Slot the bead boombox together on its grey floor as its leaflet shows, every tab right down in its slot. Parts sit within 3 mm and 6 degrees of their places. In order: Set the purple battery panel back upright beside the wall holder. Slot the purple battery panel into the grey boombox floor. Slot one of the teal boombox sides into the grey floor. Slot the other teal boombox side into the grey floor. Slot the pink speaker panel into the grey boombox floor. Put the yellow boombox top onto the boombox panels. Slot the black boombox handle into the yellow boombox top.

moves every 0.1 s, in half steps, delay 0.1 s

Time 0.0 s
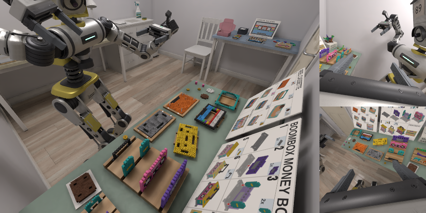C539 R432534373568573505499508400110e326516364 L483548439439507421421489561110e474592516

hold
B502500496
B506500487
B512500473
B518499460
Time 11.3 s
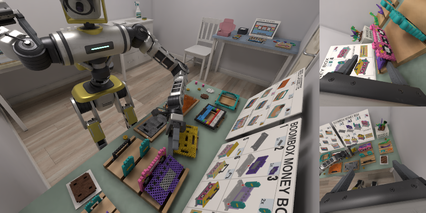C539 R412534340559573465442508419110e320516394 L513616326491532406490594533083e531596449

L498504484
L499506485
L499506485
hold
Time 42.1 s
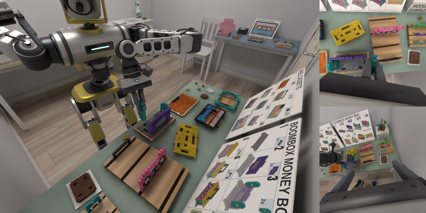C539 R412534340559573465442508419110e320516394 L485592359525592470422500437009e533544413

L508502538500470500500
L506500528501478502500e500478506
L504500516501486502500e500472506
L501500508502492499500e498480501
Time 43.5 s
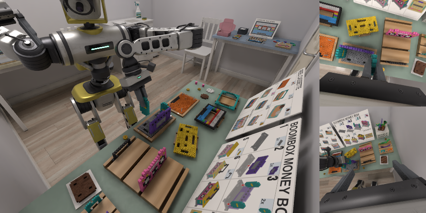C539 R412534340559573465442508419110e320516394 L486595366530592475437500423009e533541414

L501572497
L503580497
L503576497
L501560497
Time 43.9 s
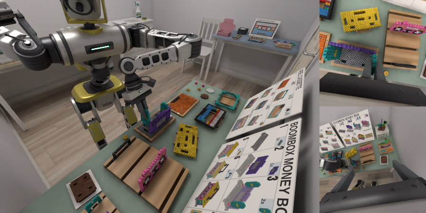C539 R412534340559573465442508419110e320516394 L487610366530592476437500423009e533549413

L500542500
L500528500
L500520500
L500516500e499500498
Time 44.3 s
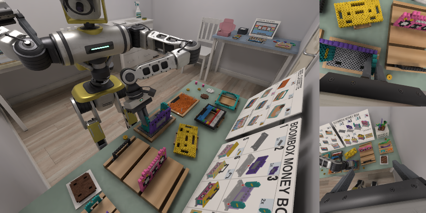C539 R412534340559573465442508419110e320516394 L487619365530592475437500423009e533555413

L500514500
L500508500
hold
hold
L500500500
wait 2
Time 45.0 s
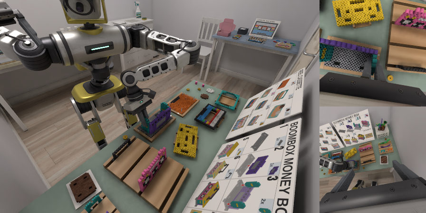C539 R412534340559573465442508419110e320516394 L487621365530592475436500423009e532555412

hold
L500500500500500500521
hold
hold
hold
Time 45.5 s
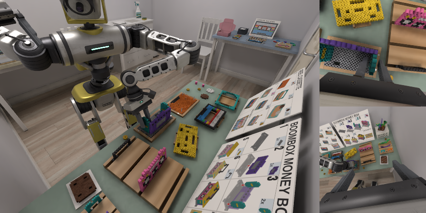C539 R412534340559573465442508419110e320516394 L487621365530592475436500423030e532555412

L500494500
L500478500
L501456497
L502432495500502500500
L503428486500512500500
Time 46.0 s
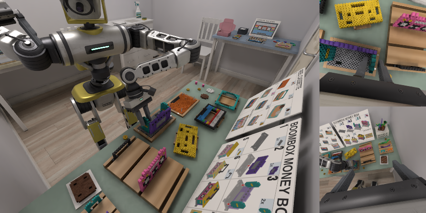C539 R412534340559573465442508419110e320516394 L487616365530592475437500423030e533553413

L506454470498524501500
L507482457498532501500
L509496452497536499500
L509502452497538499500
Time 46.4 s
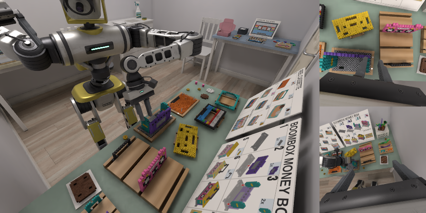C539 R412534340559573465442508419110e320516394 L488605358525592469423499436030e534547415

L508504454498538501500
L510504453498538501503e502498506
L508504454497538499500
L508504454497536499500
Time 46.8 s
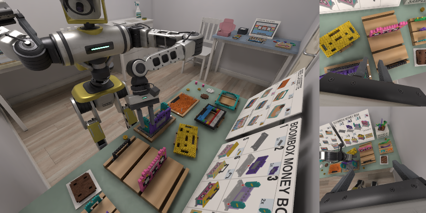C539 R412534340559573465442508419110e320516394 L490606349516592463409499458033e535547416

L508504454498536501500
L508502454498538501500
L507502457498538501500
L507504457497538499500
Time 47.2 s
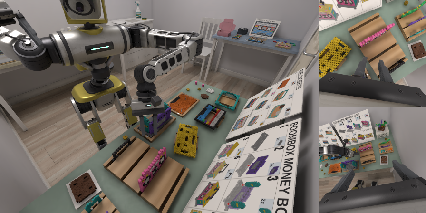C539 R412534340559573465442508419110e320516394 L492607338504591459401499488033e535549416

L506504455497538499500
L506504455497536499500
L509502456498536501500
L507504457498538501503
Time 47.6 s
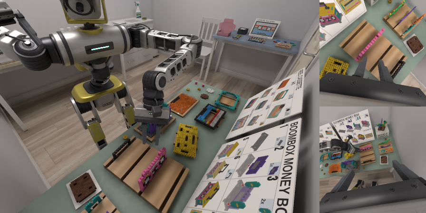C539 R412534340559573465442508419110e320516394 L493608329494591458401499512033e534551414

L509504456497538499500
L508502459496536500500
L507502463498534501500
L505502468497528499500
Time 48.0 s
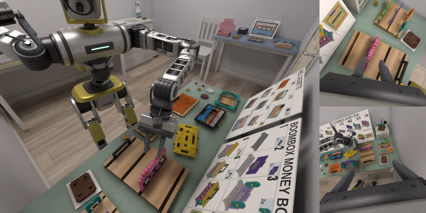C539 R412534340559573465442508419110e320516394 L495609320482590460408499539036e530554409

L502502478497520499500
L502502489498512501500
L504500494500506500500
L502500495
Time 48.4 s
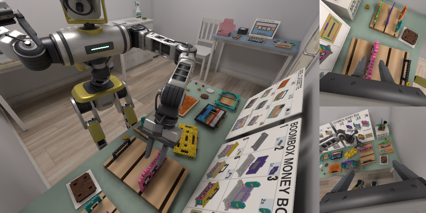C539 R412534340559573465442508419110e320516394 L496609315476589462416499554036e527557405

L500500496499502498500
L501500497499504498500
L501500497500502500500
hold
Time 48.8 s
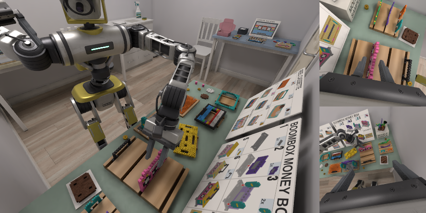C539 R412534340559573465442508419110e320516394 L496609314475590463417500556036e526557404

hold
L500516500
L500534500
L498546501
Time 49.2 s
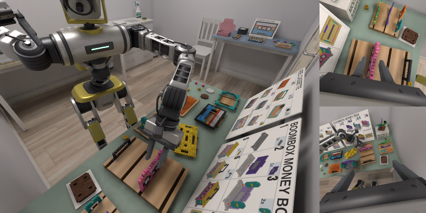C539 R412534340559573465442508419110e320516394 L496610314475590463417500556036e526557404

L498548501
L500540500
L499528498
L500514500
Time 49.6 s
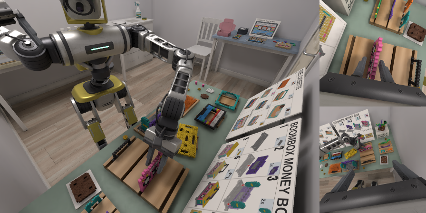C539 R412534340559573465442508419110e320516394 L496620313475590463417500556036e524563404

hold
hold
L500498500500502500464
hold
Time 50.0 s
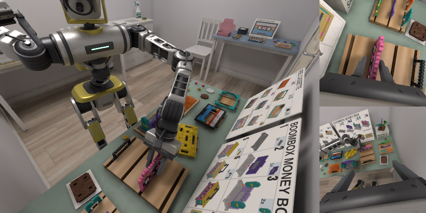C539 R412534340559573465442508419110e320516394 L496622314475590463417500556036e524563404

hold
hold
L499498498
L499484498
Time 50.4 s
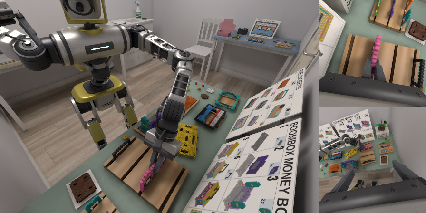C539 R412534340559573465442508419110e320516394 L496621314475590463417500556009e524563404

L500464500
L501440502
L499420503
L499408509
